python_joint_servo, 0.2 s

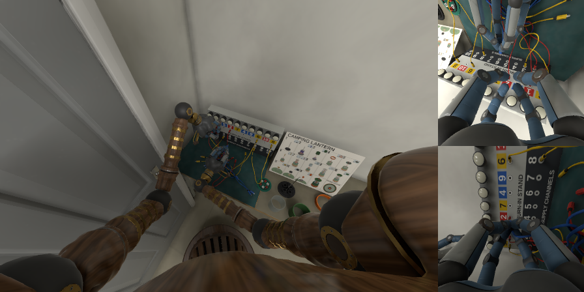R joints -4 2 -36 75 -97 -84 -30, 640 -153 138, 73 -67 11, 54 47 -70, 5, tips 0 -12 178, 13 0 179, 0 12 179, -11 -2 178. L joints -5 26 -18 98 33 -98 -42, 693 -97 254, 16 -53 -84, -18 82 -55, 21, tips 0 20 179, 20 0 179, 0 -21 179, -20 0 179. Torso joints 511. Base. Head -10 54. Camera 108 -13 945, 57 -11 -81, -18 -98 0
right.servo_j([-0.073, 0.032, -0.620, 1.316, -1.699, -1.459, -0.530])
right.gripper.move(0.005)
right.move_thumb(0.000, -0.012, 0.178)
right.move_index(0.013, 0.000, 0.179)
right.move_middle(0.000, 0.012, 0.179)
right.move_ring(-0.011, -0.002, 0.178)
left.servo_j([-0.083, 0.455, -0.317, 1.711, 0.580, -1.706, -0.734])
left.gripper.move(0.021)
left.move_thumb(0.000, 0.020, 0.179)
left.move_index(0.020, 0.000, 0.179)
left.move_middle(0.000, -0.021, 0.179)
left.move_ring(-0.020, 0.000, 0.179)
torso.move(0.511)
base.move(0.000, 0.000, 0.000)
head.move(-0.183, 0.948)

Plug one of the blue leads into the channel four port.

right.servo_j([-0.056, 0.008, -0.602, 1.362, -1.615, -1.348, -0.575])
right.gripper.move(0.000)
right.move_thumb(0.000, 0.008, 0.165)
right.move_index(-0.019, 0.001, 0.156)
right.move_middle(0.000, -0.019, 0.156)
right.move_ring(0.018, 0.001, 0.157)
left.servo_j([-0.070, 0.460, -0.363, 1.783, 0.456, -1.735, -0.751])
left.gripper.move(0.020)
left.move_middle(0.000, -0.020, 0.179)
head.move(-0.182, 0.947)
